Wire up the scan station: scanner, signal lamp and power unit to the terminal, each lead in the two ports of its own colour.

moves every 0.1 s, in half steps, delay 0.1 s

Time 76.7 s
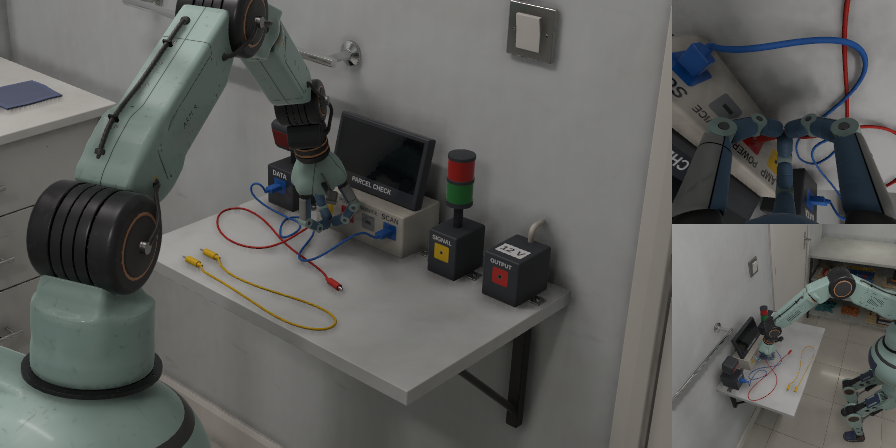C525 R496705697520596520404515525004t500490633i508505632m491506634e459593619

R500500500
hold
hold
hold
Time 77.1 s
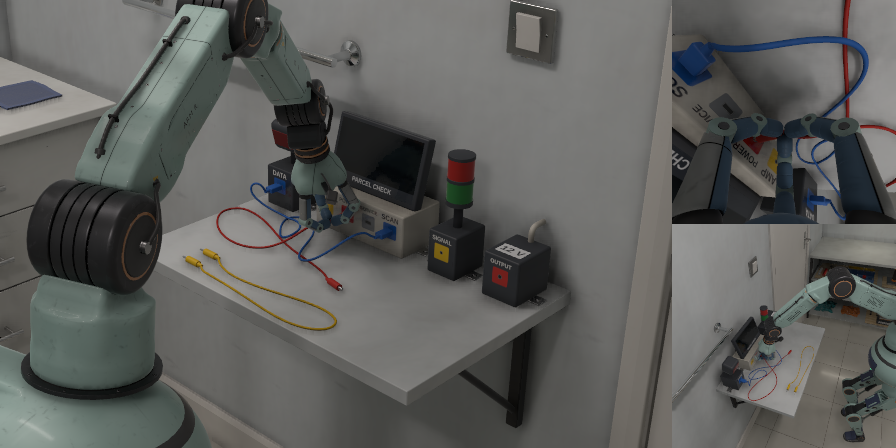C525 R496705697520596520404515525004t500490633i508505632m491506634e459592619

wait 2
Rt500502498i498498499m503497497
R503500501t500504497i495497497m506495495
hold
R503498503
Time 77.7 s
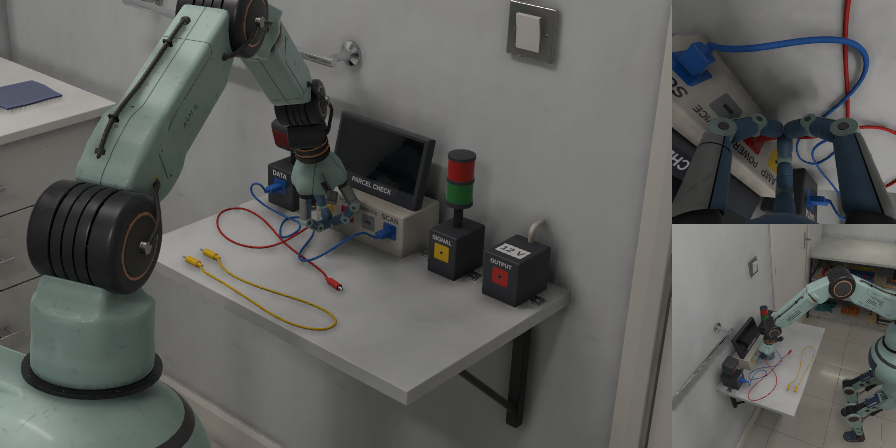C525 R496705697520596520404515525004t500490633i507504632m491506633e459593619

R506498505
R506500506
R507500508
R509500510
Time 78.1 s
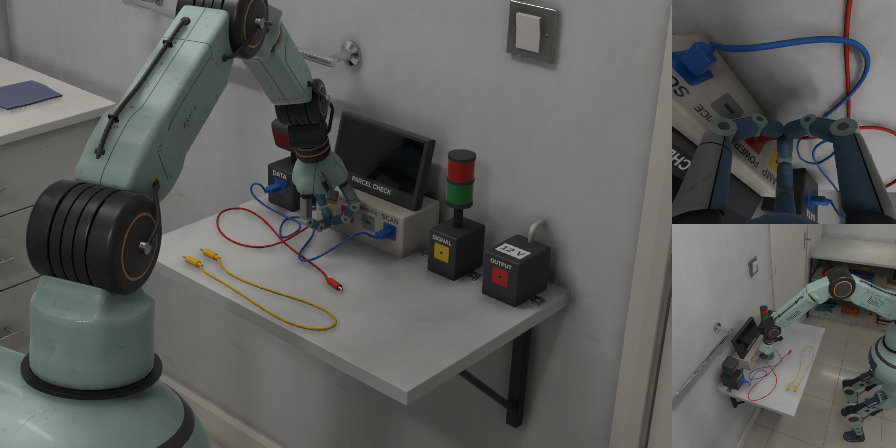C525 R496705697520596520404515525003t500491633i507505632m491506633e460593619

R509498510
R510498512
R512500513
R513500515m505495496
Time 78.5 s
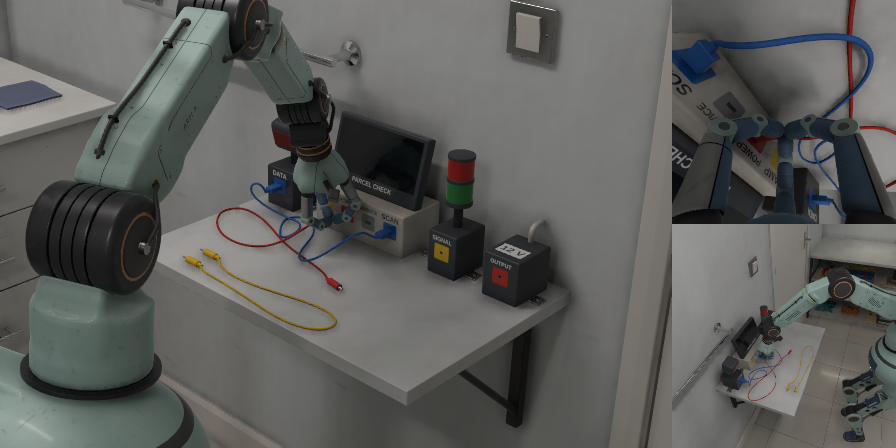C525 R497704698520596520404515525003t500491633i507505632m492507633e460594619

R512500513
hold
hold
R510498513
R513498515
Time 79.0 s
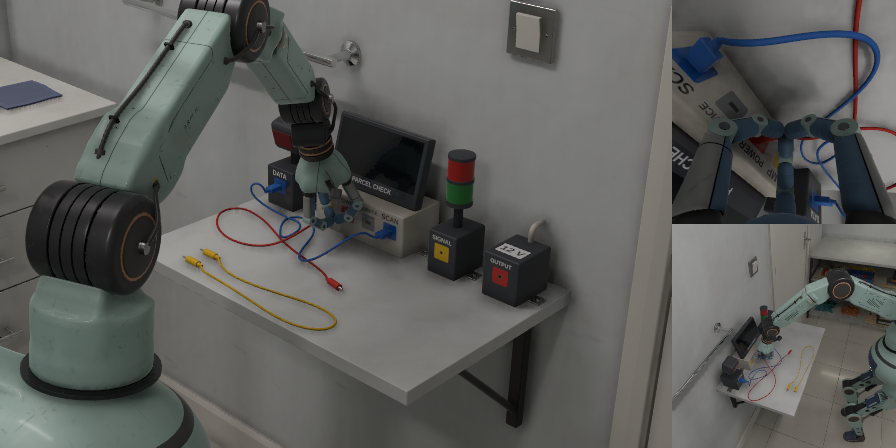C525 R497705698520596520404515525003t500491633i507505632m492507633e460595620

R514498517
hold
R507498508
R501498502
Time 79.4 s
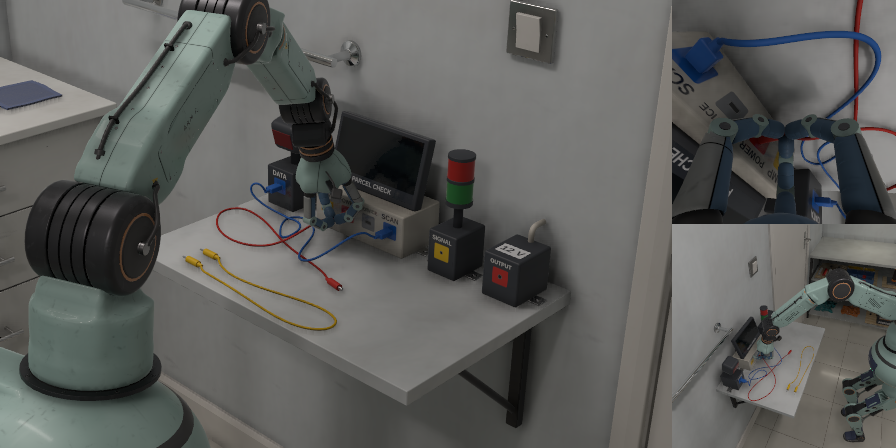C525 R497705698520596520404515525003t500492633i507506632m492508633e460594619

R494498495
R493498492
R496498493498500501500t500500498i499499498m503497497
Rt500495499i505503500m498501498
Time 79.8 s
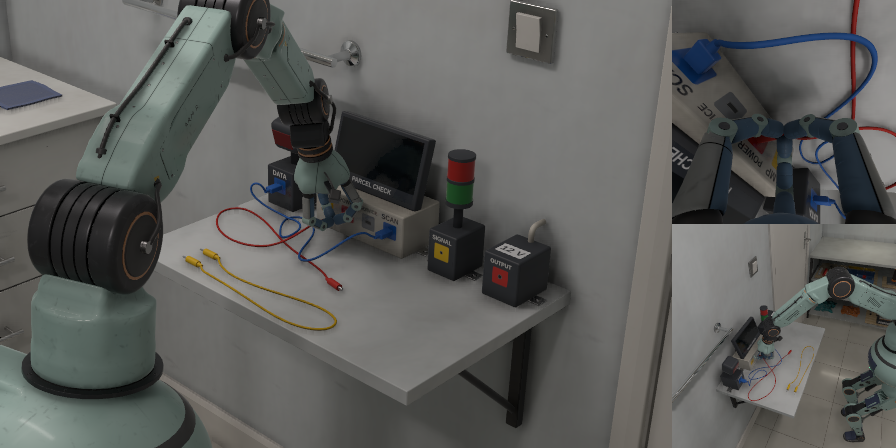C525 R497705697520596520404515525002t500491633i506503632m490506633e460593619

R497500499t500492500i509505501m495503499
Ri509506502m495503499
Ri505503501m496503500
hold
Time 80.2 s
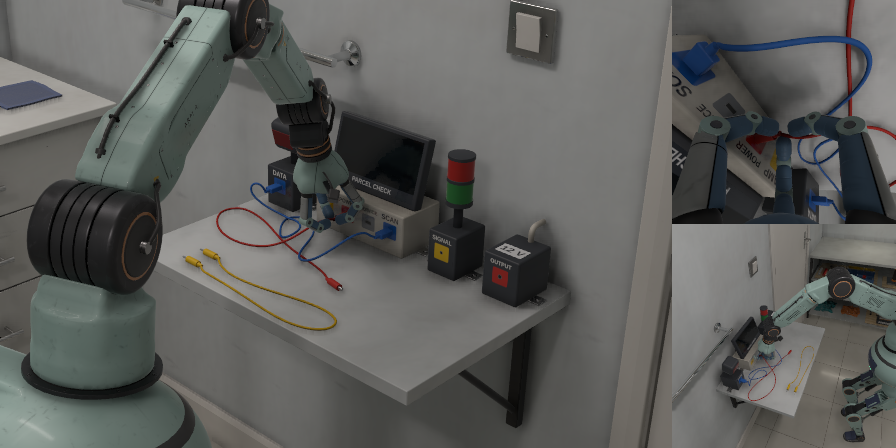C525 R496705697520596520404515525017t500483633i514508632m486508632e460593619

Rt500499500
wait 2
Rm501500500
R499500498
R499498498
R496490495
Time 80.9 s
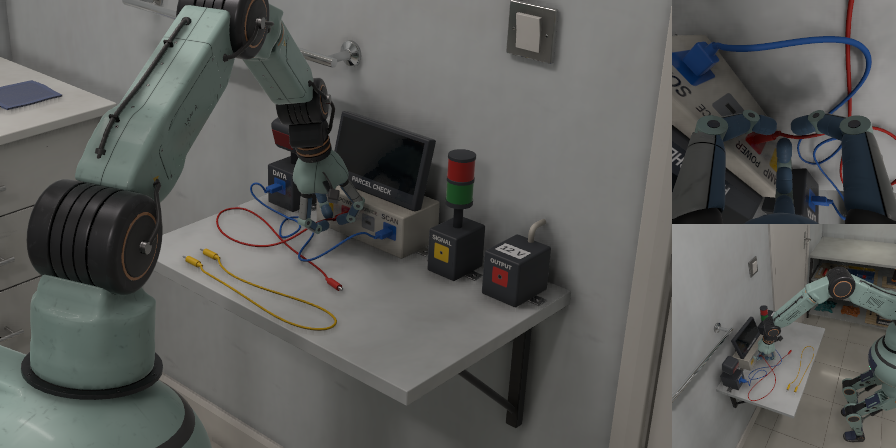C525 R496705697520596520404515525019t500482633i515509632m485509632e460593619

R491482492
R488476489501500502500
R487474485
R481474479
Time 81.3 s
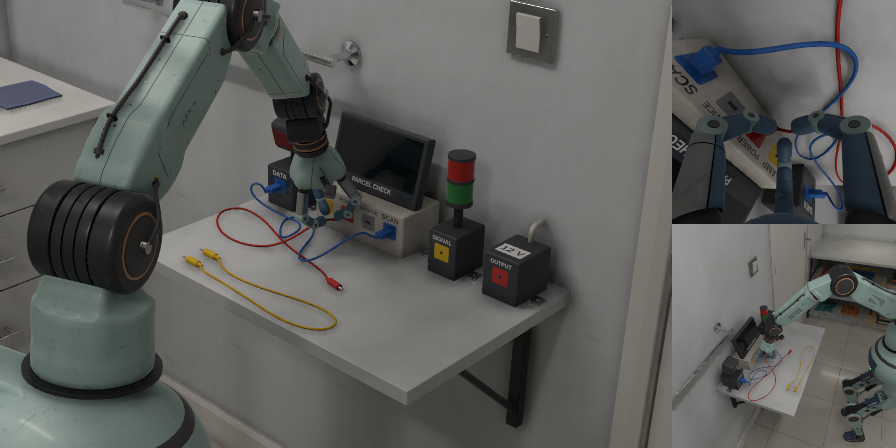C525 R494700695520596520404514525019t500482633i515509632m485509632e458588616

R471474473500502500500
R452480473497508503500
R434488477492516509500
R421494483489524512500
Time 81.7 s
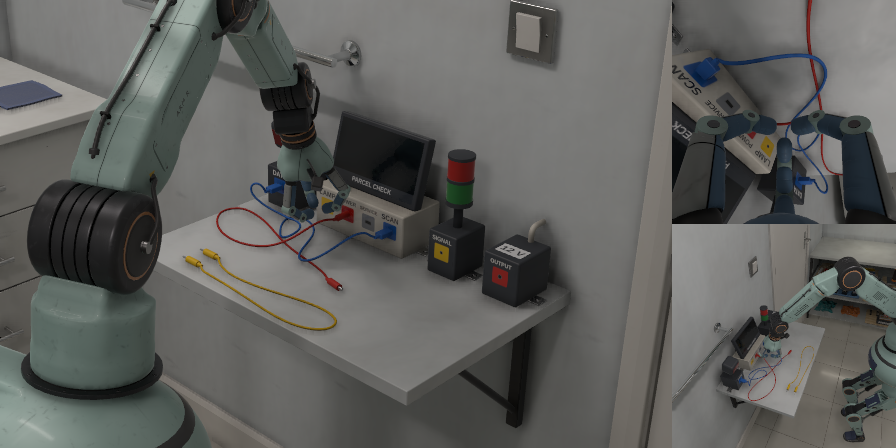C525 R486696689519597518405513529019t500482633i515509632m485509632e454581613

R417500488488530514500
R413504489488532516500
R417504488489530518500
R419504489491530518500
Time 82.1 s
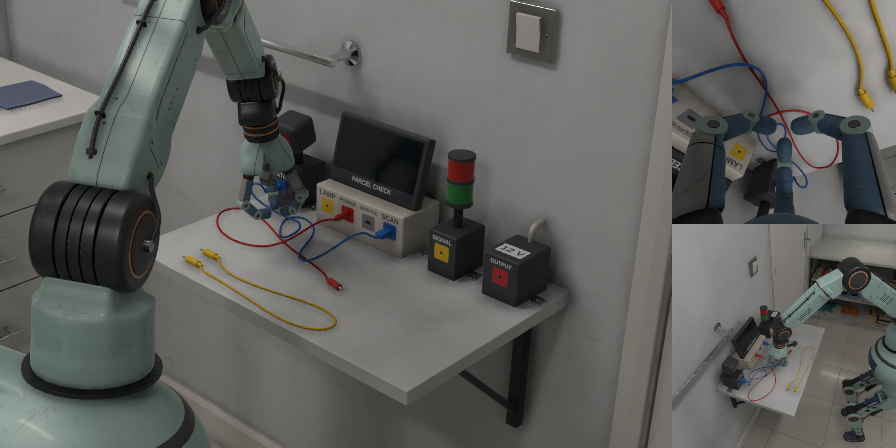C525 R468696686511599507413506548019t500482633i515509632m485509632e447580614

R420506491493530517500
R431518492493524513500
R445530492497518509500
R462534493499514504500
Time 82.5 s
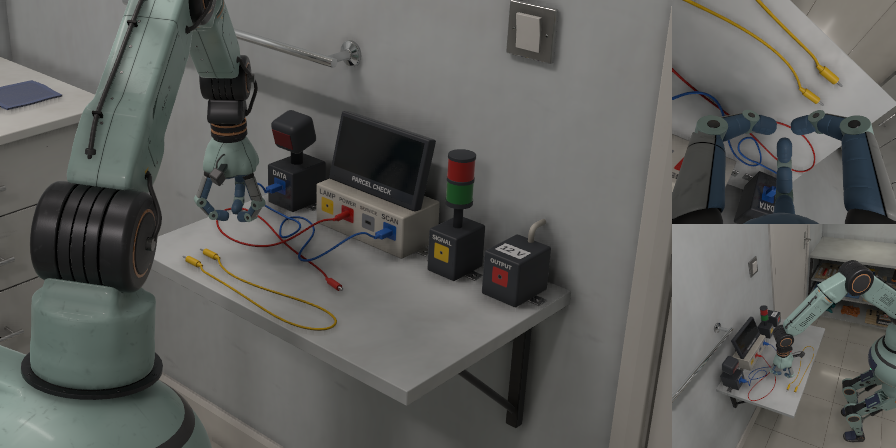C525 R451699684501600500424501564019t500482633i515509632m485509632e443582617

R478528496501508502500
R489516499
hold
hold
